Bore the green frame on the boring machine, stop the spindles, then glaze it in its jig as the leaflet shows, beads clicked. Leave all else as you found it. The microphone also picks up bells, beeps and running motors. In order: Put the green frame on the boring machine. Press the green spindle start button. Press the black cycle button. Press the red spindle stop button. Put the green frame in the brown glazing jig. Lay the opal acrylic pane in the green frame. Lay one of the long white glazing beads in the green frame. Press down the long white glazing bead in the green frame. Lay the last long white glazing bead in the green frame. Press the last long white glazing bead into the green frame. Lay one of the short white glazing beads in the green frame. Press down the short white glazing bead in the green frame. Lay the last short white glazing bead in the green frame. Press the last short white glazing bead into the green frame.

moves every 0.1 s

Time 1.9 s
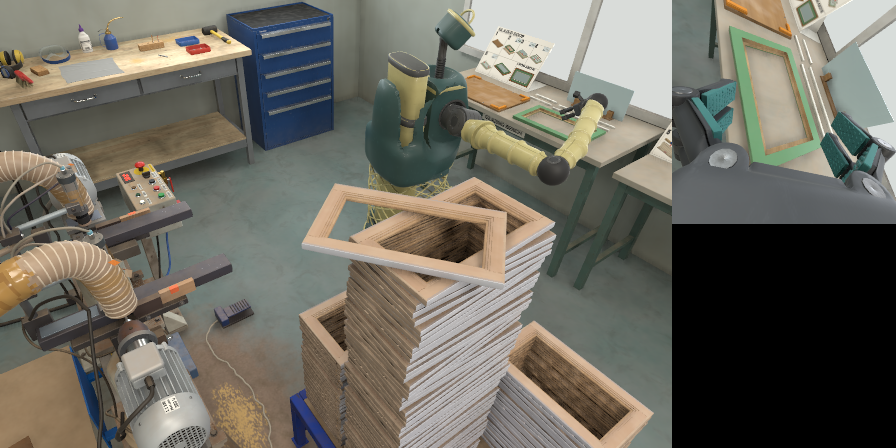C538 R782742782509554584593465513112e705740641

hold
R499500501
R499499502
R499497503501499499500
R498496504502498498500
R498495505502498498500
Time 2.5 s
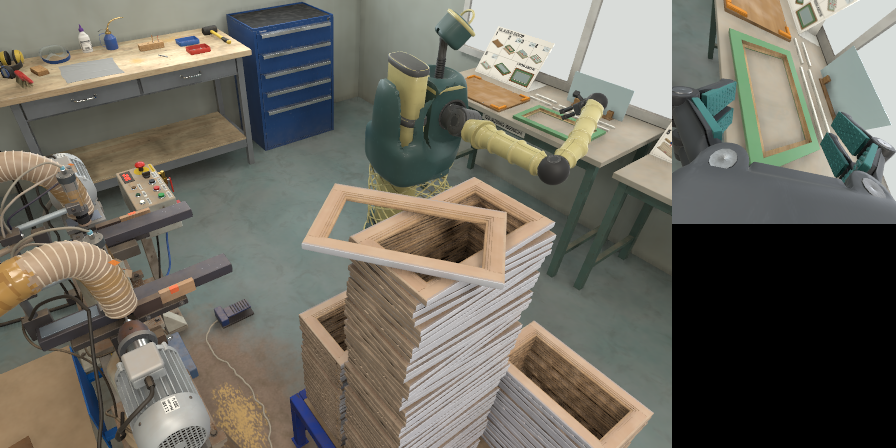C538 R781741783508552585592463514112e705740641

R497493507502497497500
R496491509503496496500
R496490509504496496500
R496489510505496495500
R495487512506495494500
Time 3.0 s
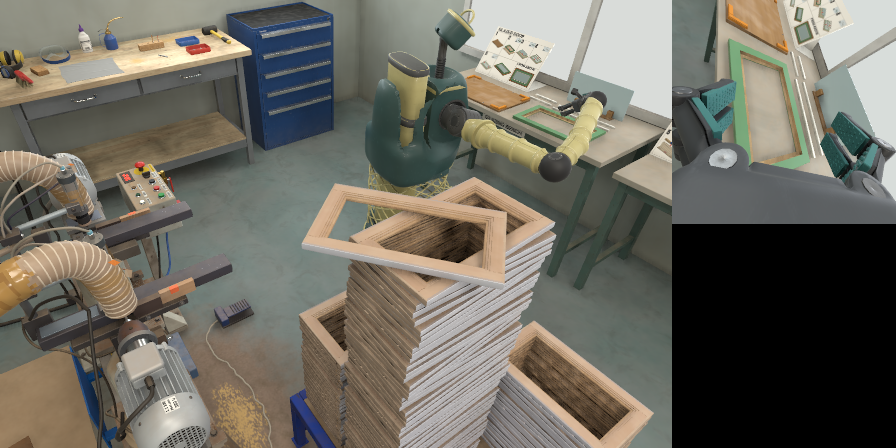C538 R779737787506546588588455517112e706737642

R495486513506495494500
R495485514507495494500
R495484515507495493500
R496483516507496492500
R496481517508496492500
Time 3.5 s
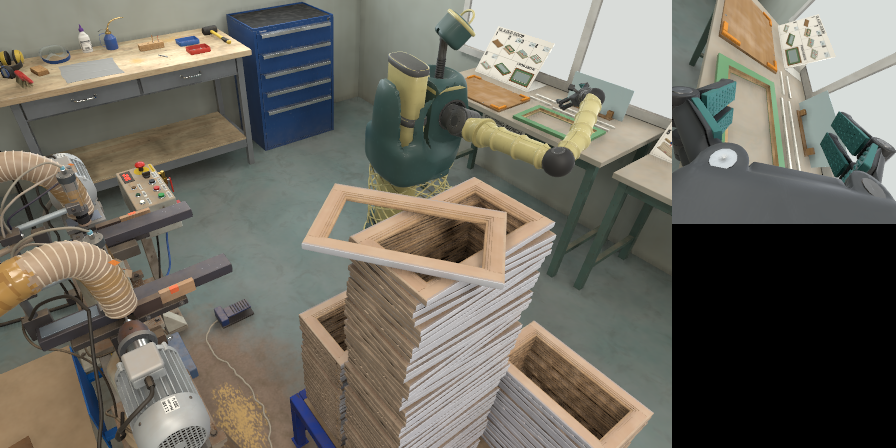C538 R777729794503536593580444519112e708731644

R496481517509496492500
R497481517509497491500
R498480518509498490500
R498480518509498490500
R499481519509499490500
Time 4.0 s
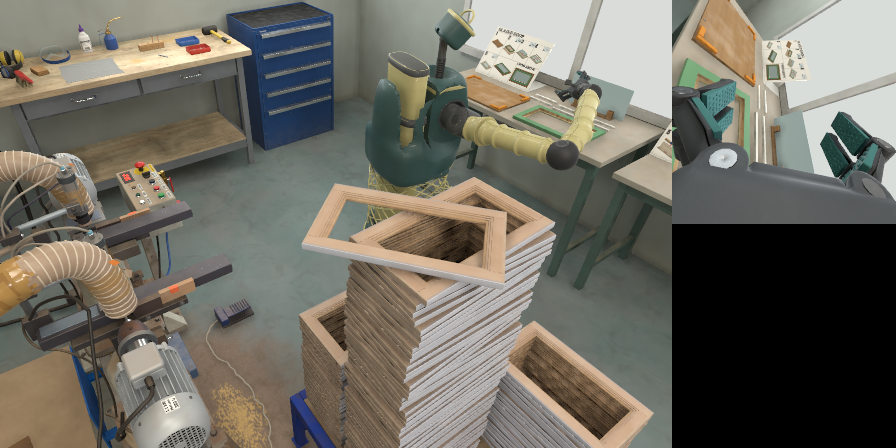C538 R776718805502519598567427513112e712726647

R501481519509500490500
R502482519509501490500e509490508
R503484519508503490500e509490509
R504485520507504490500e510491509
R505488519506505490500e511492510
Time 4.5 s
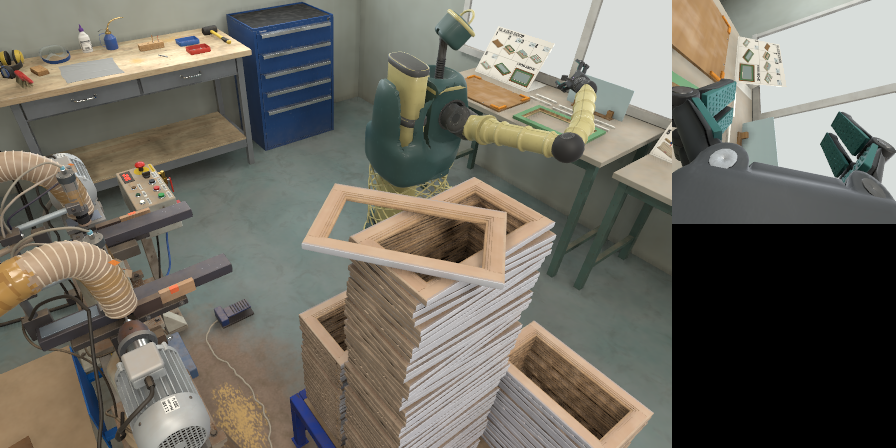C538 R777708816507503600551414499112e718720652

R507489519505505490500e512493510
R508491519504506491500e512492511
R509495518502507491500e512495511
R510496517500508490500e512495512
R512497516499508490500e511494510
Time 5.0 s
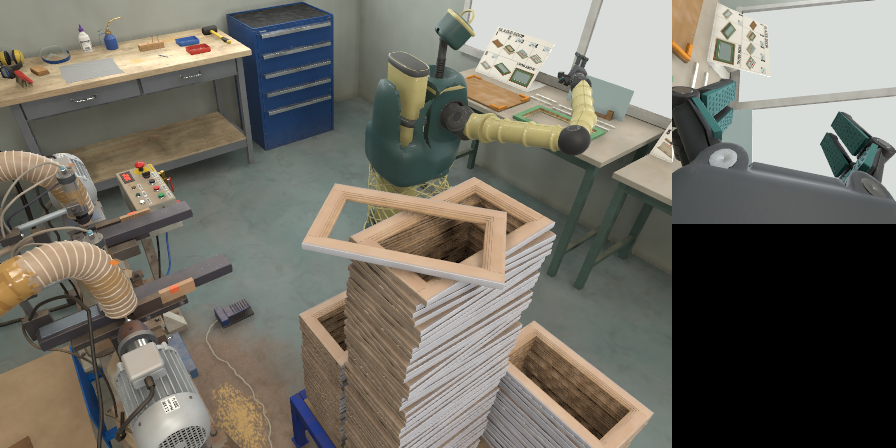C538 R782704826518496598534406490112e724716658

R512498515498508490500e511495510
R512499513497509490500
R514499510496509490500e510498510
R514499508494509490500e508496509
R514499506493508489500e507496508
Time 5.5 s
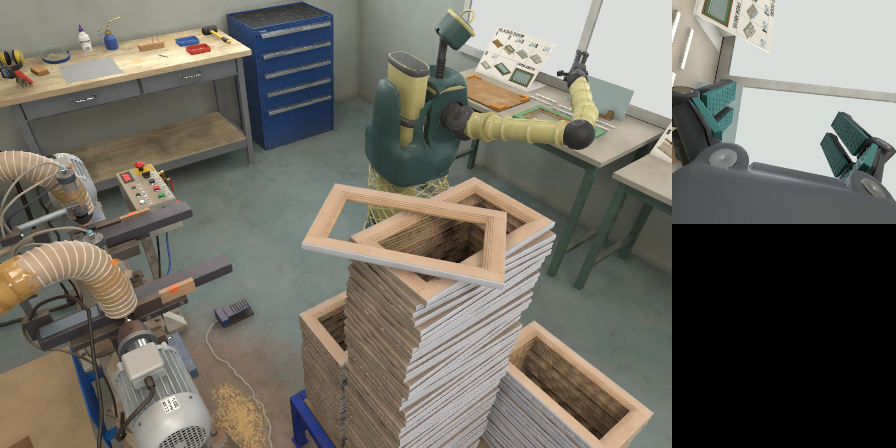C538 R789704832531497595516402492112e730713664

R514499505492508489500e507497508
R515499503491507489500e507498508
R514499502490506489500e506498507
R512499501489506489500e505498506
R511500501488505490500e505498506
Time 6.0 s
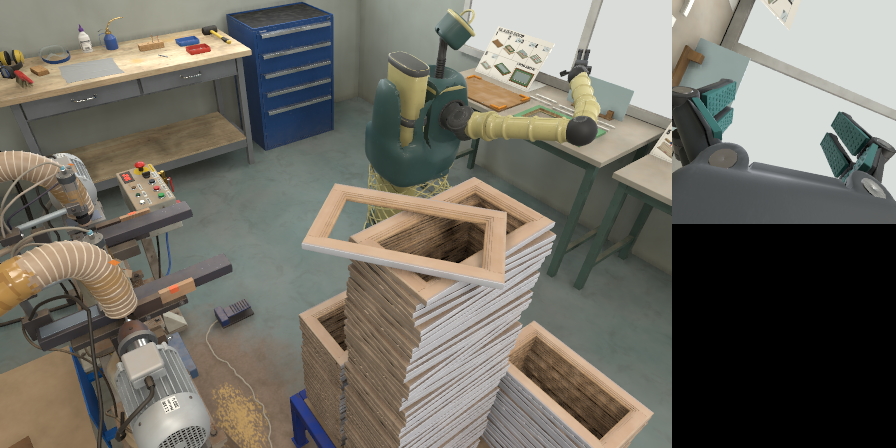C538 R798703833545506589493401510112e733712668

R510500501488504491500e505498506
R509502501488503492500e505497507
R509505501487503492500e506499507
R509507500486502494500e506498507
R509511499486502498500e506498508
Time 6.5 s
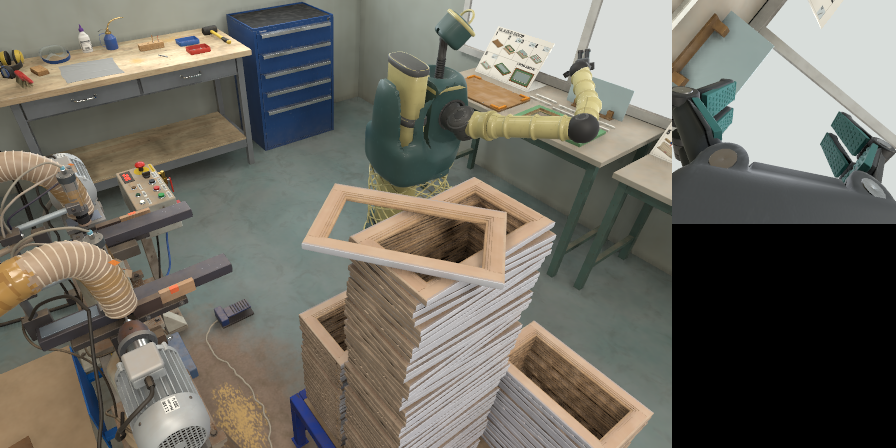C538 R803705834551518584480407532112e736711672

R509517498485502502500e507499509
R510524496485503508500e508500509
R510529493487504514500e508500509
R507533491489505519500e508501509
R504536489491507523500e508502509
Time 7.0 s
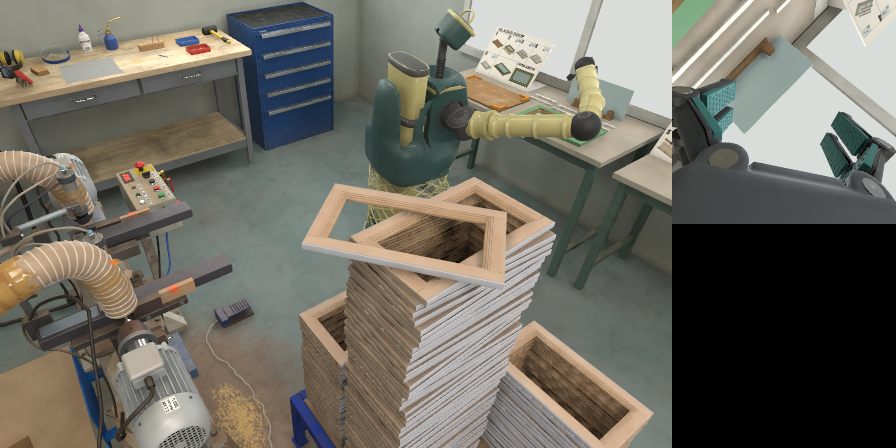C538 R808719830549549572499418557112e740711676

R502535488492508525500e508503508
R499534488493509526500e508504508
R496531488493509525500e507503508
R493528488493509524500e506502507
R491524489494508522500e506503507
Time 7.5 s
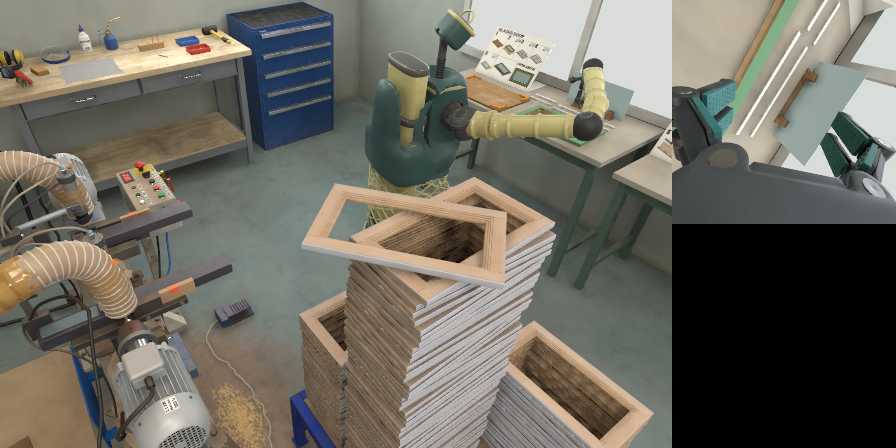C538 R808736824532574559540433562112e744713680

R490521490494507520500e506504506
R490518490494507519500e506503507
R490514491494506517500e505502506
R490512492495505515500e504502505
R491510493495504513500e504503504
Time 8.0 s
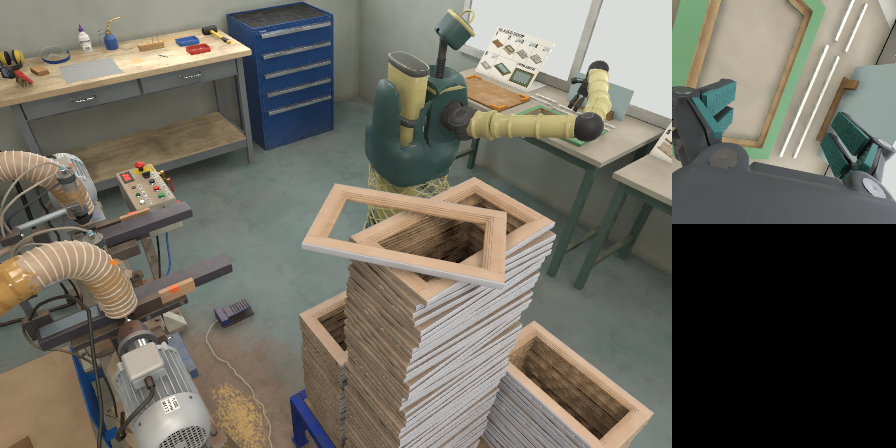C538 R803746818509587548568459561112e747715683

R492508494496504511500
R493506496497503510500
R494504497497502508500
R495503497497501506500
hold
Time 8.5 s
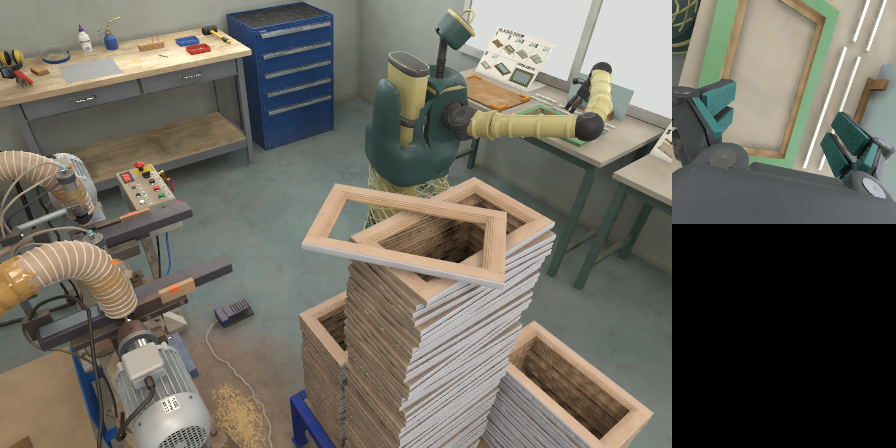C538 R799750815494591542578478559112e748715684

R498501499499500502500
R499500500
hold
hold
hold
hold
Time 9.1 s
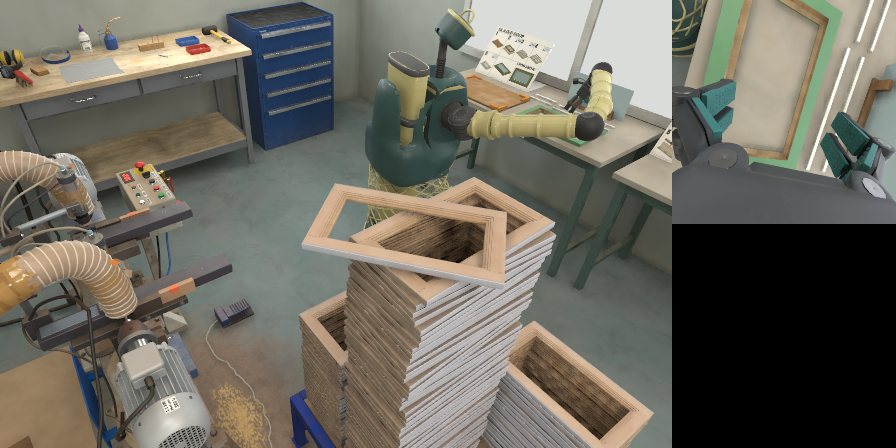C538 R798750815493591541578480559112e748715684

R503507509496501499460
R507514518492501498460
R511521528488501498460
R513526532485502498460
R515527533483502497471e523488557
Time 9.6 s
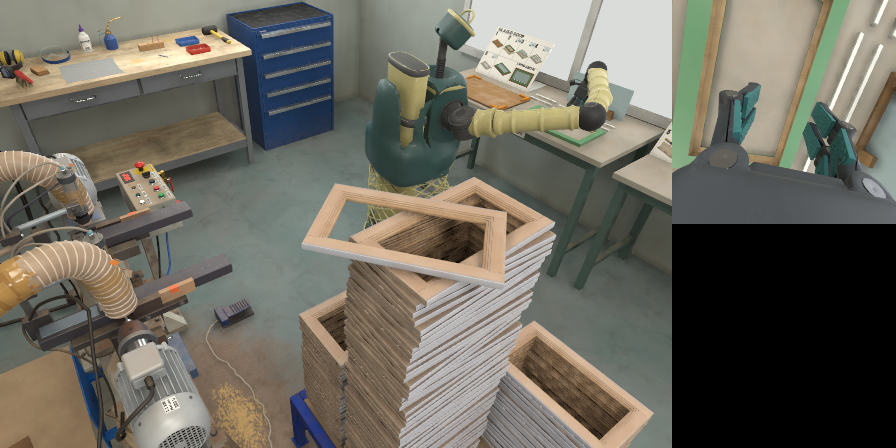C538 R803759826495596526579488560059e756710701

R515527534483502497500
R512525530486502497500
R509524523489501497500
R506520514493501498500
R504518508496501499500
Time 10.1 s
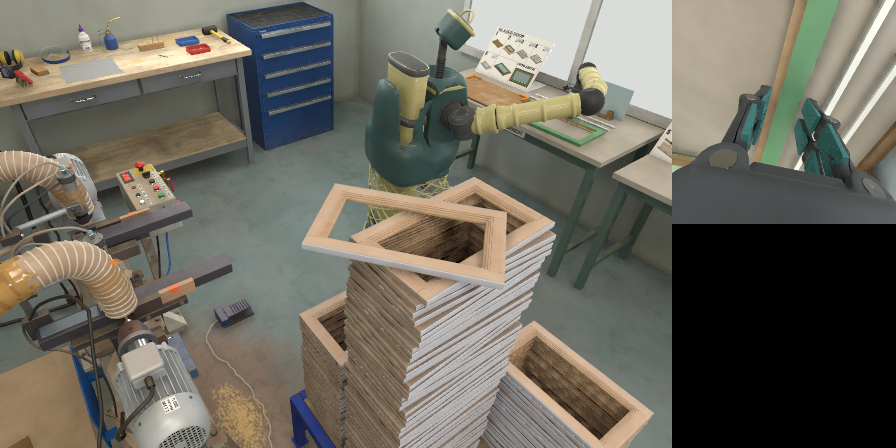C538 R809773839499600502581499559042e764707726

R501516504498500499500
R500515502
R500509501
hold
R500502500500500500460
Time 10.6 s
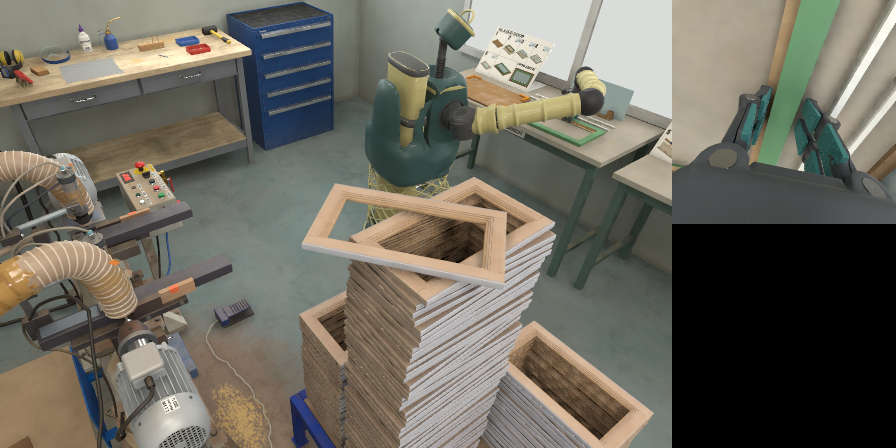C538 R810779841500600500581500559042e766709729

R500502500500500500460
R499502500500500499460
R500502501500500499470
hold
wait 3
R499496500502500497500
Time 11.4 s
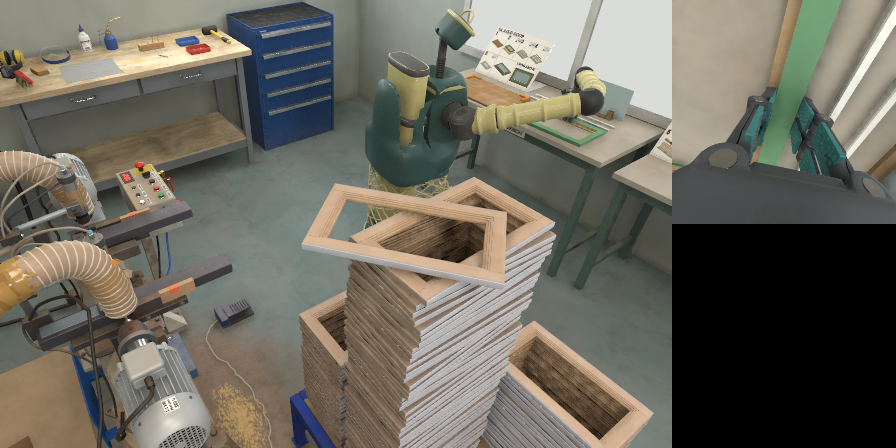C538 R810778840500600500581500559030e766709729

R498489499504500494500
R497480498507500491500
R495474497508500489500
R493470496509500488500
R491469494510500487500
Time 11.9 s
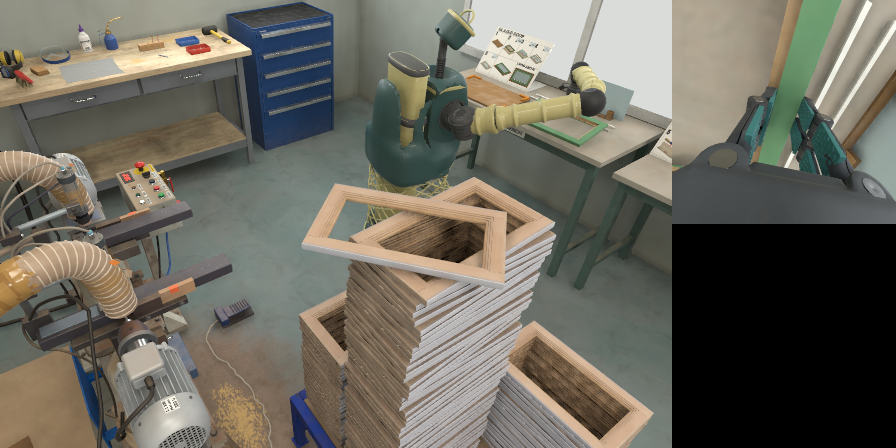C538 R807767839519597514578476558030e761704717

R489467492510500487500
R488467491510500487500
R486469490510500487500
R484470489510500487500e484502466
R482472488510499487500e484506466
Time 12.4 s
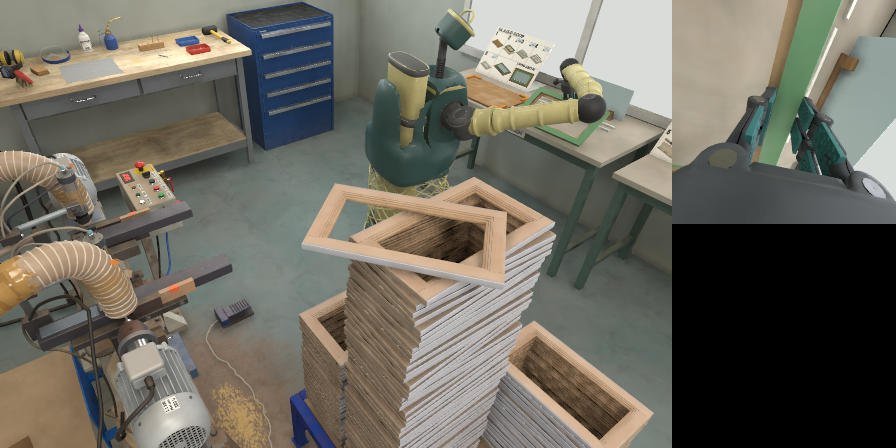C538 R800750833545583533567444549030e752702698

R482474487510499488500
R481473486510500488500
R480471487509500488500
R482462491506500491500
R484454496503501496500
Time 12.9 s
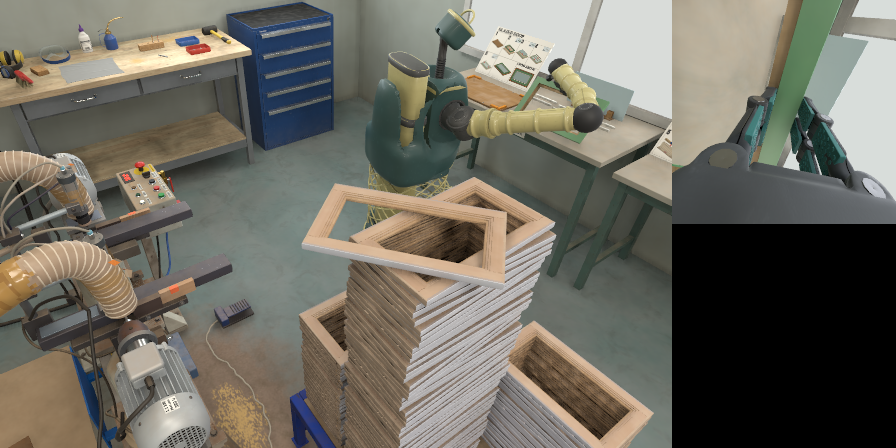C538 R790733827562565545553424538030e742704682

R480452502501504499500e494480504
R475454507500506500500
R472456509499507501500
R470457510499507501500
R470457510499507501500
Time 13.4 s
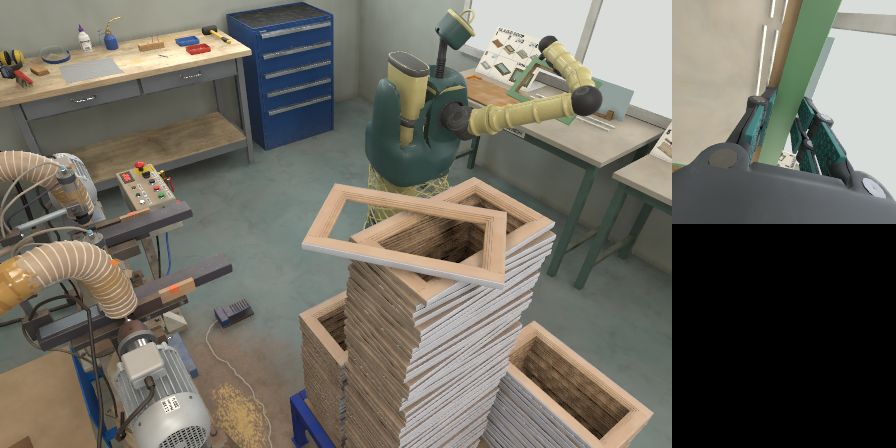C538 R776709830567565537557424530030e739690688

R471459510498507501500
R474463509498506501500e494471521
R478468508499505501500e495478516
R485476505500504501500e494482512
R488483504500502501500e495486509
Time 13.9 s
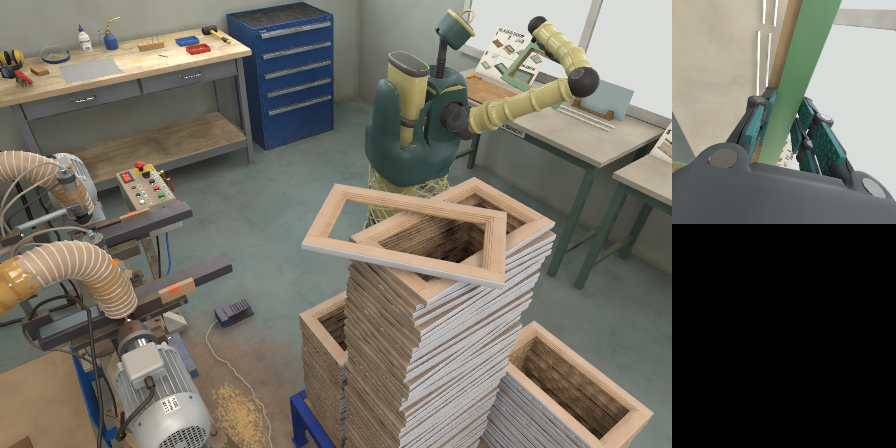C538 R764693833569566529561425525030e735675697

R493491503499501501500e497492505
R498496501
hold
hold
hold
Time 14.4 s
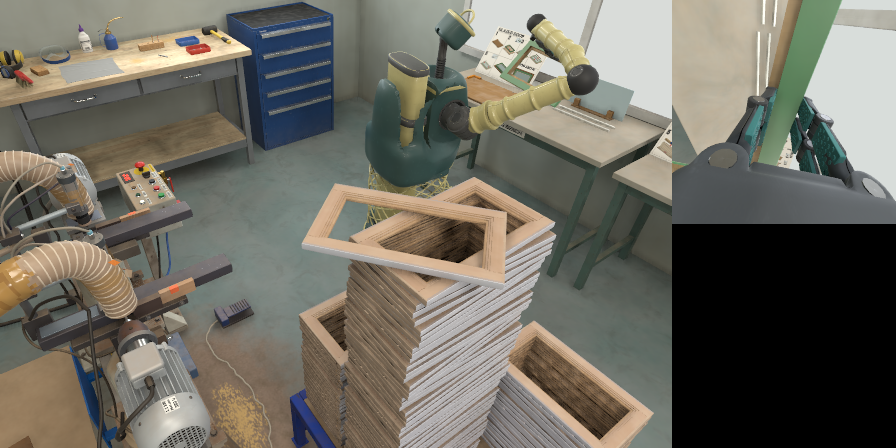C538 R763691834569566529561425525030e734673699

B497500502
B491500507
B485500512
B479500517
B473499522
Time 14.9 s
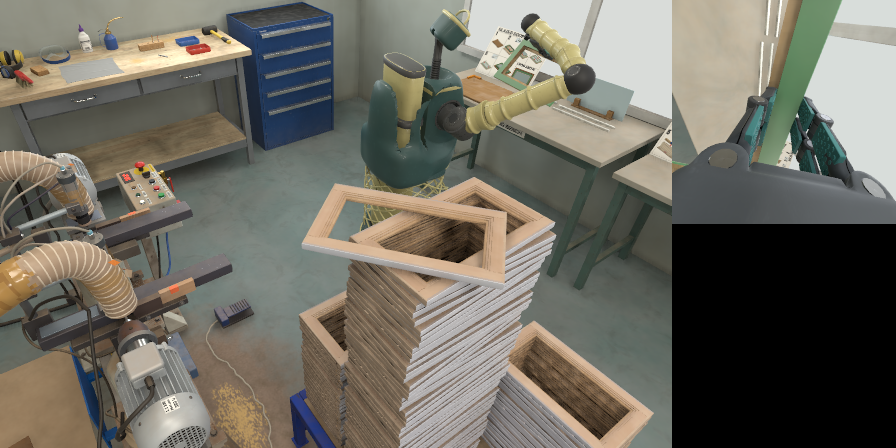C538 R755692837568566532560425528030e732673700

R498498501 B467499527
B461499529
B456499533
B451498538
B446498543
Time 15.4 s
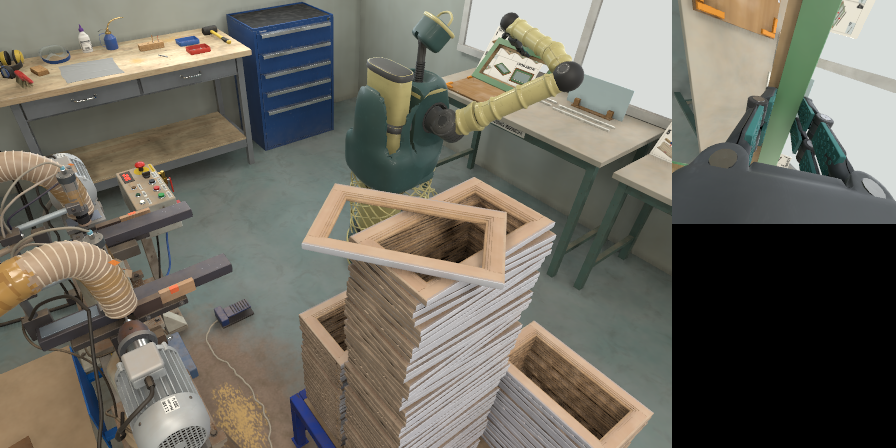C538 R727692846563566540556425536030e723673707

B443498544
R498498499 B439497547
R499499500 B435497551
B433497551
B431497553
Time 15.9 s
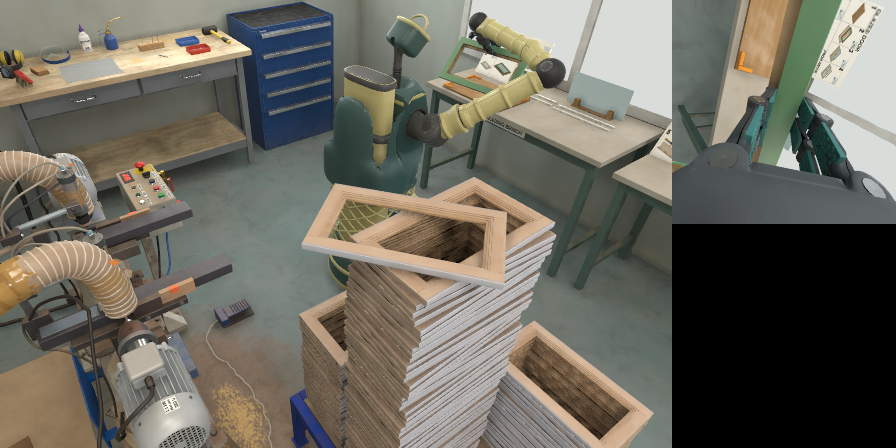C538 R686692852554566551548425546030e708673714

B428496555
B428496555
B427496555
B427496556
B429496554
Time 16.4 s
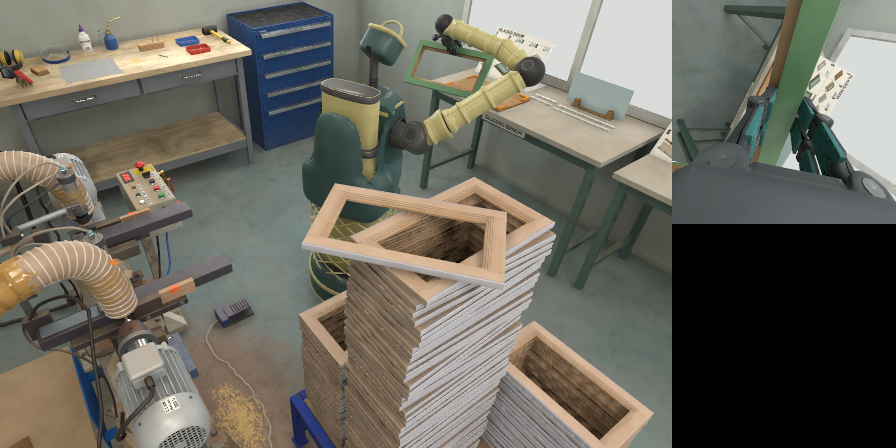C538 R638691848542566562537425555030e690673719

B429496554
B431496552
B434497550
B436497548
B440497547
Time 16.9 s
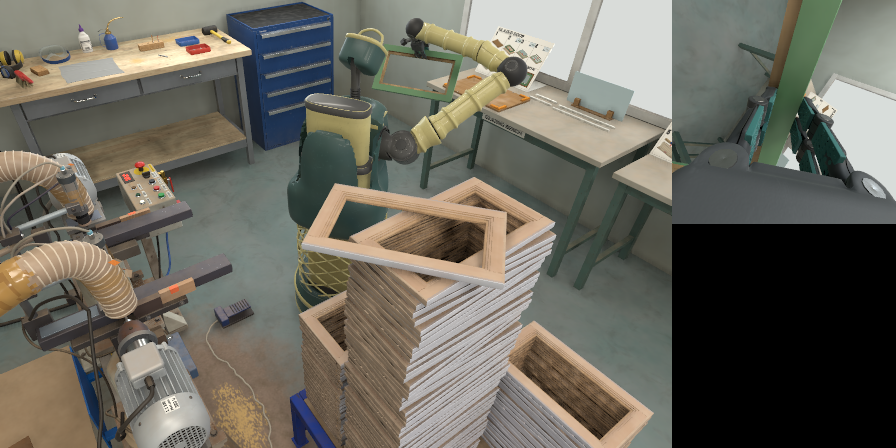C538 R596691835529566569526425561030e672673719

B442497544
B447498540
B451498537
B456498534
R500499500 B462498529
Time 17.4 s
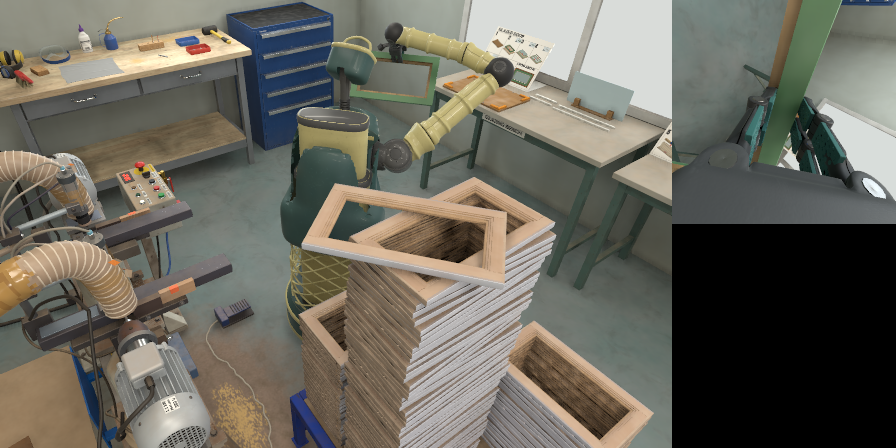C538 R566691821519566573516425564030e658673717

B468499523
R501500500 B473499519
B480499516
R500499500 B485499511
B492499506
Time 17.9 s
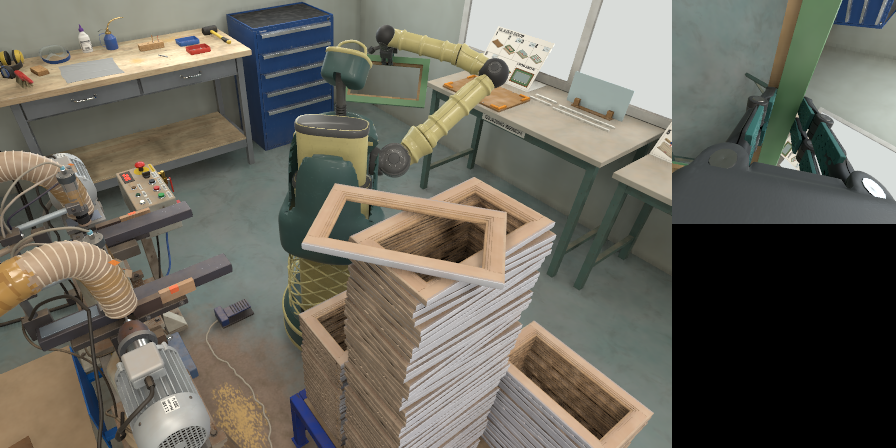C538 R555691813514566573512425565030e652673715

hold
B500499505
B500499510
B500499515
B501499519
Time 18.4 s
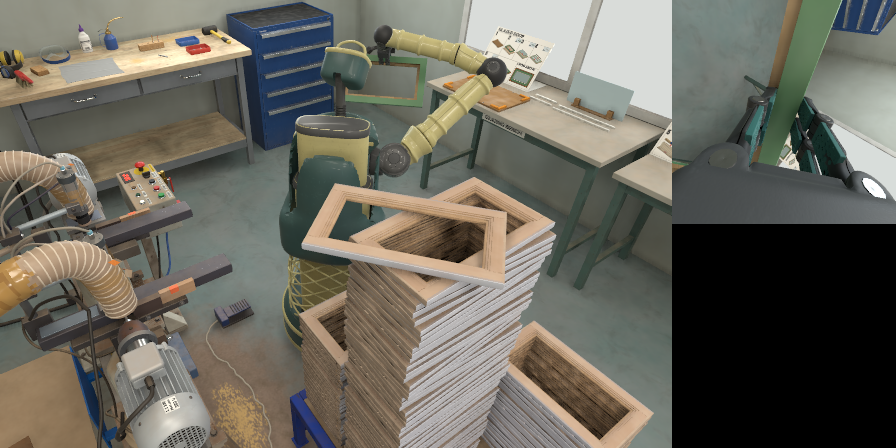C538 R552691814512566574511425565030e651673717

R499499500 B501499524
B500499528
R498499499 B500499532
R498498499 B501499535
B501499539
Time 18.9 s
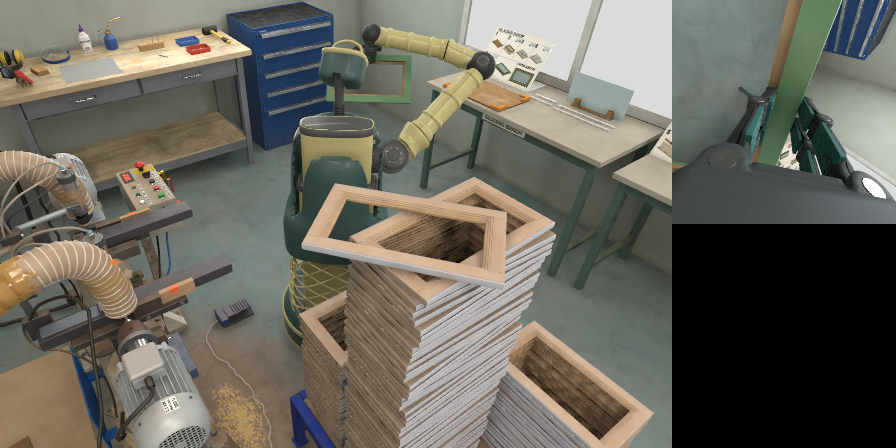C538 R532691820503566575503425566030e644673734

B500499544
B500499548
B501499551
R499499500 B501499555
B501499559
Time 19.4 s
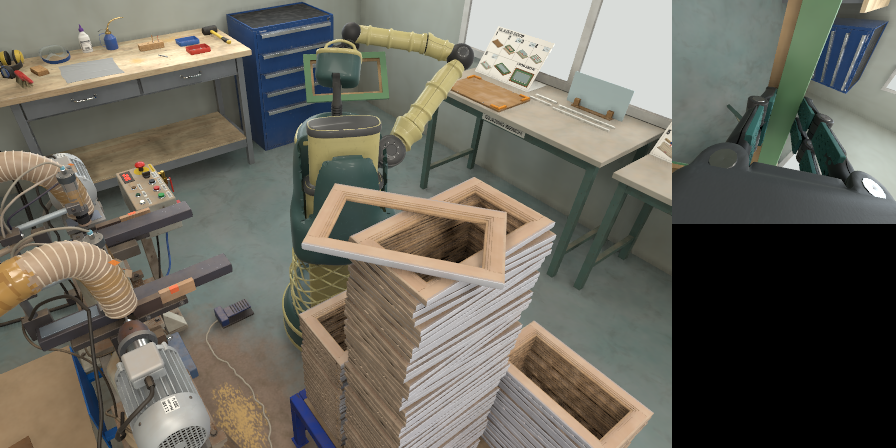C538 R501692824488566574490425566030e628673761

R499498498499500500500 B501499562
R499498499 B501499565
R499499499 B501499569
R499499499 B501499571
B501499574
